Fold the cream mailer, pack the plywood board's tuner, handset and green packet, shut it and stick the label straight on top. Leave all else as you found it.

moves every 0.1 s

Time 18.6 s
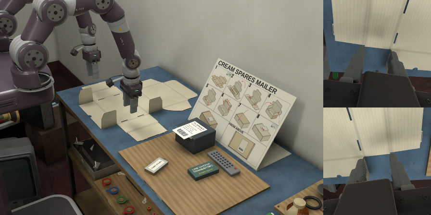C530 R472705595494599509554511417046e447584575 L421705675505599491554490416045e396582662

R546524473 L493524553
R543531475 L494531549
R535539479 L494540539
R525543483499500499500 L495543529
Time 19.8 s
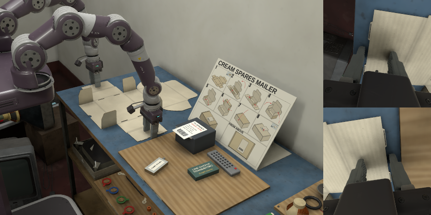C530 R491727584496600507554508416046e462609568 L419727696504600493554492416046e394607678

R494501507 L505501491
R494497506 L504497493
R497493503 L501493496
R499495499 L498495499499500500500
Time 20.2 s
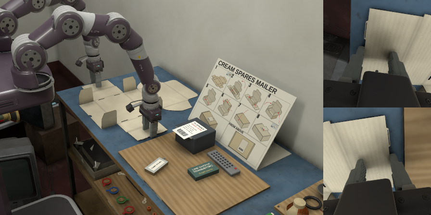C530 R490726586496600506554507416047e461608570 L420726695504600495554493416046e395606677

R500499496 L496499502
R501504496 L497504502
R500506499 L499506500
R497504503 L502504496
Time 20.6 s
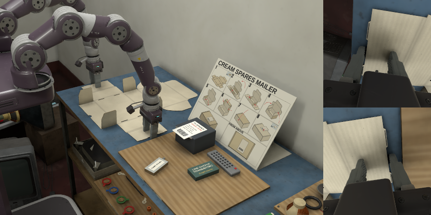C530 R490727585496600507554508416046e461609569 L419727696504600494554493416046e395608678

R495500506 L503500494
R496496505 L503496494
R497491504 L502491495
R495483504 L502483494
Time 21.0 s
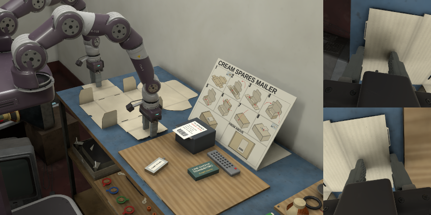C530 R490725586497600506554507416048e461607570 L420725695504600495554494416047e396606677

R494475505 L502475492
R492467509 L505467489
R490461512 L507461486
R487457518 L511457481
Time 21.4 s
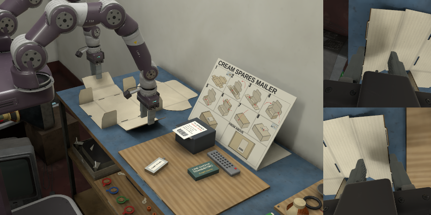C530 R487711590497600506554507416046e457596571 L422711691504600495554493416046e395594673

R483456524 L515456475
R478458531 L520458468
R474461537 L525462462
R469468544 L530469455
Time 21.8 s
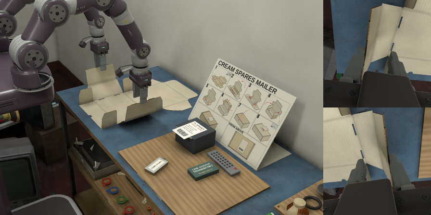C530 R478694603497600506554507416046e447582576 L431694677504600495554493416045e396580661

R466477550 L533476450
R464488553 L534487447
R466496549 L532496450
R477500531 L520500467
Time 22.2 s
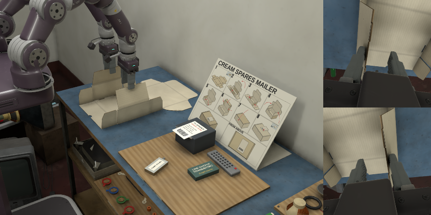C530 R465690624496600506554507416046e437579587 L444690657504600494554493416045e402577646

hold
L501499497
hold
hold
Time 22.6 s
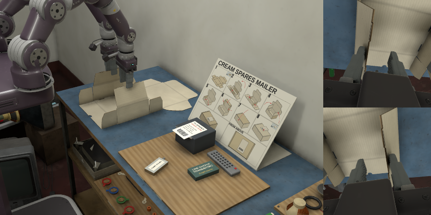C530 R464690625496600507554508416046e436580589 L445690655504600494554492416045e404577645

hold
R499499500
L500500500
hold
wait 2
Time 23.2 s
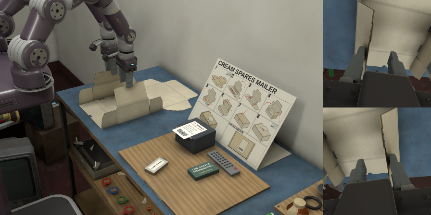C530 R464690625496600507554508416046e436580589 L445690655504600493554492416045e404577645

R510489485 L490489515
R517482476501498499500 L480481527500502500500
R503490494503486499500 L474487516500514500500
R484504519505473498460 L472499497499528500500
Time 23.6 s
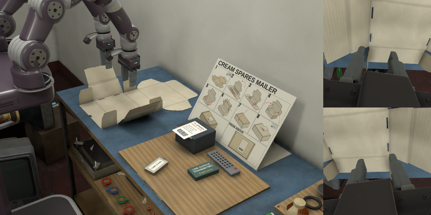C530 R466686622496599509565510425045e437576584 L437686662504600493542492410045e398573648

R475515531507467497460 L473507488498535501500
R474520531508465498469 L475511487498536501540
R475523530508465498500 L477515487498536501540
R476525529508465498500 L479518488499535500540
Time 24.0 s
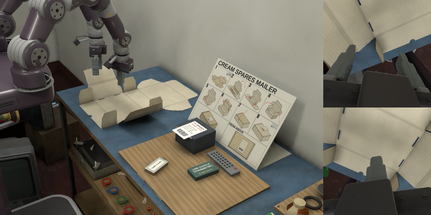C530 R456695635492598516594513467000e434583591 L428691657498599490491490401087e398573648

R477528526508465498500 L479520489499535501516
R479531524508465498500 L480521490498536501500
R482536520508465497500 L482521491498535500500
R486540515509465498500 L482522491498535500500e511514500
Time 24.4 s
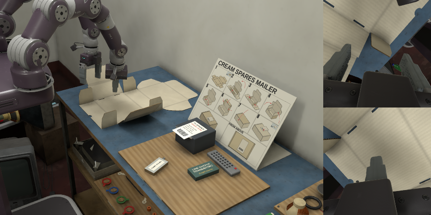C530 R448709645486597521598510519000e432596598 L420701653492599490443487419094e400578649

R492542509509465498500 L482522491499535500500e512515500
R496541504508468498500 L484521492499533500500
R497526500506480498500 L490512494499521500500
R499509499503492499500 L495503497
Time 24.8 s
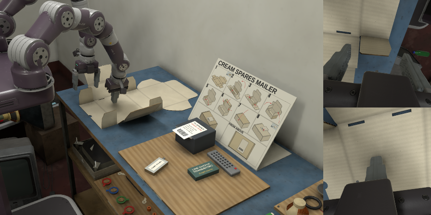C530 R447723647479595523584505554000e434612600 L414708651488599492417486447094e404584648

L498499499
hold
hold
hold
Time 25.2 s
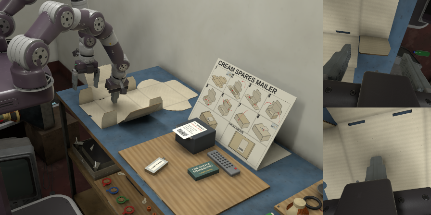C530 R447723647479595523584505555000e434613600 L414708651488599492417486446094e404584648

hold
R500499499
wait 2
R500500500
hold
R499505500 L501513499
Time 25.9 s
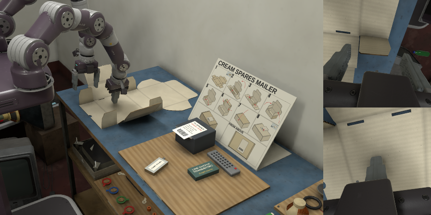C530 R447723647479595523584505554000e435613600 L414708651488599492417486446094e404584648

R499515500 L502538498
R500517501 L504543499
L508522503
R499500500500500500510 L498483500
